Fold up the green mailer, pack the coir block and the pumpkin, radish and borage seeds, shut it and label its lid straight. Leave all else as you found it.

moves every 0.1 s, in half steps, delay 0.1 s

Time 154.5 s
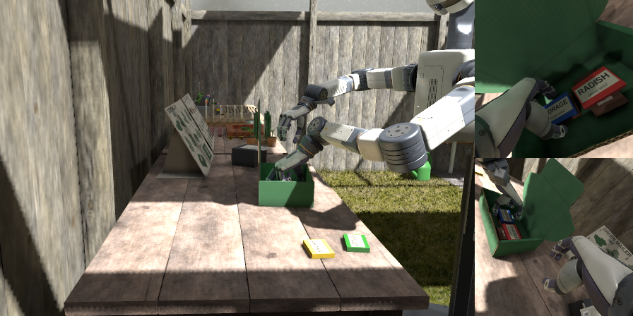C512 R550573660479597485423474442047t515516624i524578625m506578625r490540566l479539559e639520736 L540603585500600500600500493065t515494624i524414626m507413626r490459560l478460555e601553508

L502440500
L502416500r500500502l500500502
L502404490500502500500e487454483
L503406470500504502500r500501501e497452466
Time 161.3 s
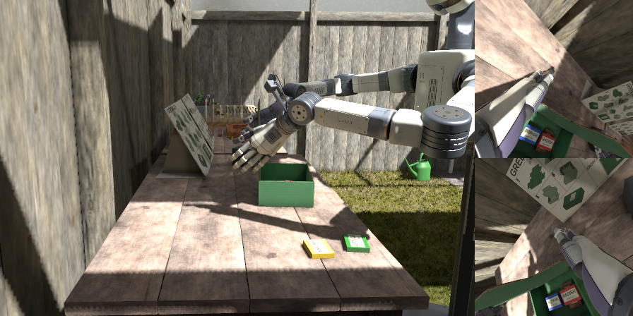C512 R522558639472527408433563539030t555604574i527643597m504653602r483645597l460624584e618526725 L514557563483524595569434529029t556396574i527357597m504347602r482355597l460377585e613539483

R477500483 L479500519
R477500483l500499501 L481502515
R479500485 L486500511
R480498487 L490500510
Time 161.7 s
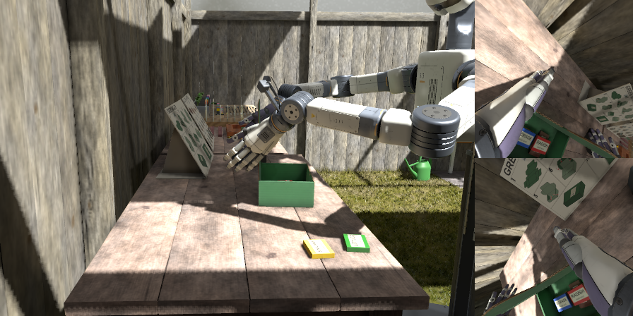C512 R517558636470524408436566539030t555604574i527643597m504653602r483645597l460624584e613527722 L510558566483524595569434530029t556396574i527357597m504347602r482355597l460377585e609540487

R484498491500502500500
R488500494 L498500502
R494500496
hold
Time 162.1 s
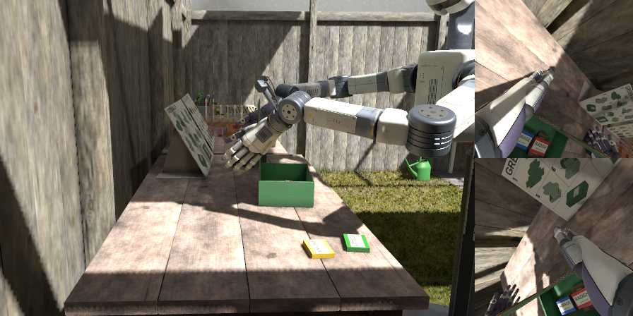C512 R514558634469525408436566539030t555604574i527643597m504653602r483645597l460623585e610528719 L509557567483525595569434530029t556396574i527357597m504347602r482355597l460377585e607540489

hold
R500500500
hold
R500500494 L502502506500500498500
R503500484500500496500e494492496 L505504516500500496500
R509500478 L511504522500498496500
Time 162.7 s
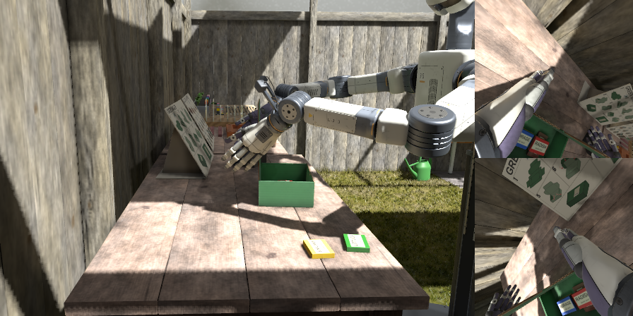C512 R514558633469525408436566539030t555604574i527643597m504653602r483645597l460623585e610528719 L509558568483525595568433530029t556396574i527357597m504347602r482355597l460377585e607540489

R515500479502502496500 L517502519498498498500
R521504485 L524502513498498498500
R521502487504504500500 L524500511496496500500
R521502485504504500500 L524502513496496500500
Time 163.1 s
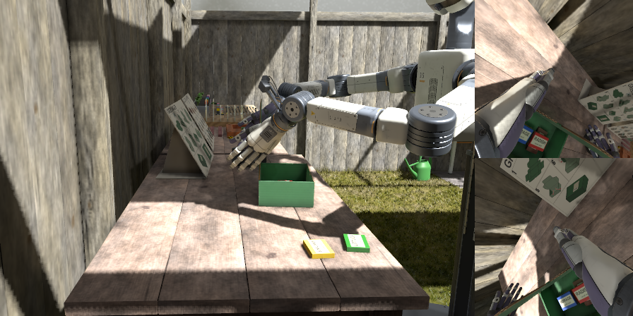C512 R517558629469526409438567541030t555604574i527643597m504653602r483645597l460624584e609527718 L513558571482526595567432531029t556396574i527357597m504347602r482355597l460377585e607539489

R521502483506504500500 L523502517494494500500
R521502479506506498500l500498502 L523502521494494500500
R521502475506508498500 L523502525492492502500
R519502471508510498500l500497503 L523502527492490502500l500502502
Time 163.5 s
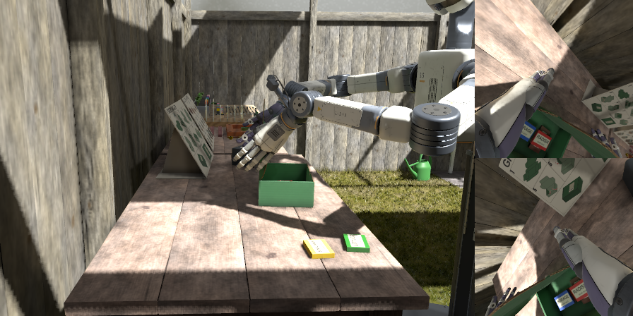C512 R521559627465532412440565547030t555604574i527643597m504653602r483645597l460624583e609527718 L517559573478531592565435538029t556396574i527357597m504347602r482355597l460376583e609538487

R517504471510512500500l500498503 L521504527490488500500e492492506
R515504473512516500500l500498503 L519504525490486500500l500502502e490492508
R515506473510518500500e475498475 L519504525490482502500e488496512
R515504471508518498500l500499501e473500473 L519504527490482502500
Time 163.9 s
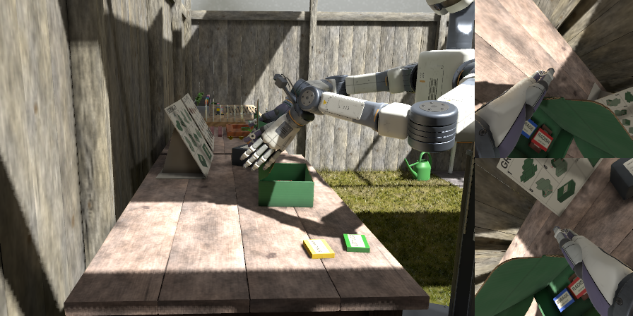C512 R524560623457539418445561557030t555604574i527643597m504653602r483645597l460622586e606527715 L521560577470538587562438549029t556396574i527357597m504347602r482355597l460378586e608537487

R513504471508516498500e473512469 L517504527492484500500l500499499
R511504468508516498500l500501499e473522467 L515504529494484500500
R507502464506516500500l500501498e472526461 L513502533494484500500
R508500462504514500500l500501498e474532459 L513500535496486500500
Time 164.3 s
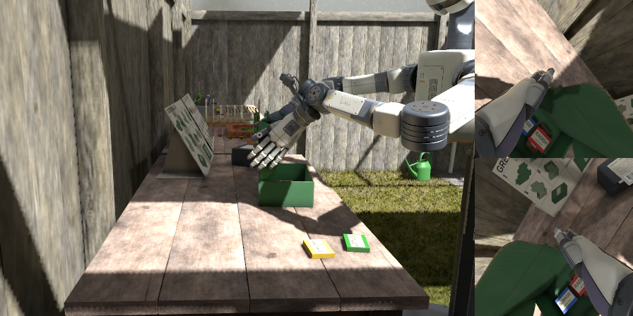C512 R526561618449543426453558566030t555604574i527643597m504653602r483645597l460622586e601529710 L524561582460542581556441559029t556396574i527357597m504347602r482355597l460377585e605537491

R507498464502510500500e478530461 L513498535498490500500
R507500474e485522471 L511500524498492500500
R505500484500502500500t499500500 L507500516t499500501
Rt499500501 L504500512500500500500
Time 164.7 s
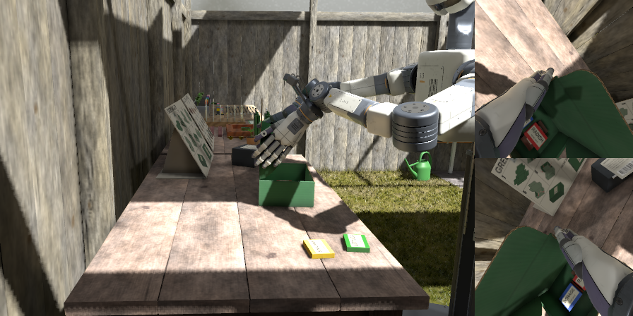C512 R527561613444544430457557570029t555604573i527643597m504653602r483645597l460622585e597534703 L526561586454544577552442563028t555395573i527357597m504347602r482355597l460377585e602538495

hold
hold
Rt501499502 Lt501501502
R502502494502498502500t502498502 L504502506498502504500t501502502
R510506494503498516500t503498502e510534498 L512508506499502516500t501502503e512526496
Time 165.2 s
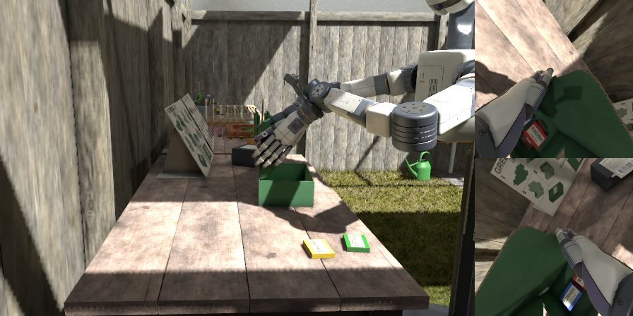C512 R527561613444544430458558570028t554605573i527643597m504653602r483645597l460622585e597535703 L526561587454543577551442563028t555395573i527357597m504347602r482355597l460377585e601538496

R520512493503498530500e524562503 L522514507501500530500t498501503e528562495
R528516493502498538500t503498502e534580503 L530518507502500538500t495500503e544588498
R530518493502498540500t502498502e542586500 L534518507502500540500t498501502e554600502
R532522493502498540500t502498502e550592498 L536522507502502540500t501502502e564604507
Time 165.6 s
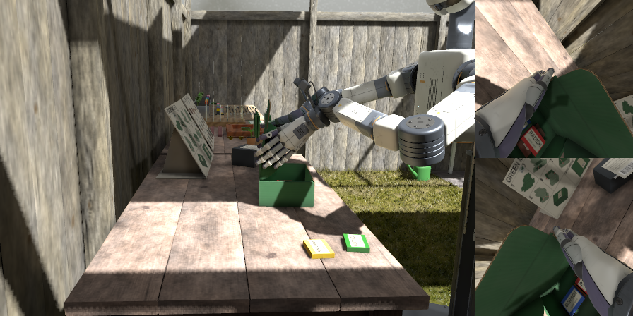C512 R531562612437535430448549570029t556604574i527643597m504653602r483645597l460622585e601544703 L529562586447534577560451563028t555395574i527357597m504347602r482355597l460377585e607548494

R536524491502498542500t502498502e558594494 L540526508502502542500e574606511
R538526492502498542500e566594491 L540528508502500542500t500501502e583604517
R536530491502498540500e577596485 L538528508502500540500t500501503e591602526
R534532491502500540500e589600476 L536532507502500540500e601598536
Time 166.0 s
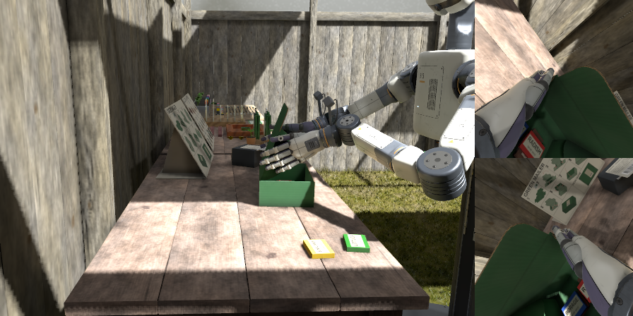C512 R536565612431519430438533571030t558603574i527643597m504653602r483645597l460622585e613562703 L535565586440519578571467563029t555396574i527357597m504347602r482355597l460377585e621568495

R532534491502500540500t500499502e606604464 L534534507502500542500t500502503e608594546
R530534491504498540500t499499502e622604451 L532536505502502540500t501502503e610584554
R528536495509494536500t499499502e634596443 L530538505497506536500t500502502e604570554
R526534499517486525500t499499502e607558468 L526536501487514525500e577540529
